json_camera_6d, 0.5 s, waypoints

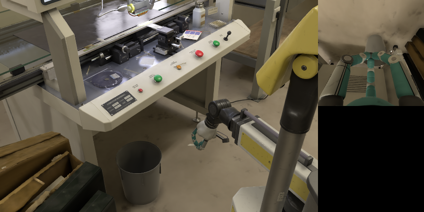R 179 175 1438, -26 67 69, -86 18 -49, 5, tips 0 -10 145, 9 6 145, -9 5 144. Camera 1432, -3 -82 -58
{"arm": {"position": [0.179, 0.175, 1.438], "rotation": [0.450, 0.719, -0.530, -0.856, 0.177, -0.486], "gripper": 0.005, "thumb": [0.000, -0.010, 0.145], "index": [0.009, 0.006, 0.145], "middle": [-0.009, 0.005, 0.144]}}

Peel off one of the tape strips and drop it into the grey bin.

{"arm": {"position": [0.180, 0.222, 1.472], "rotation": [0.445, 0.730, -0.519, -0.853, 0.170, -0.493], "gripper": 0.004, "thumb": [0.000, -0.009, 0.145], "index": [0.008, 0.004, 0.144], "middle": [-0.009, 0.005, 0.144]}}
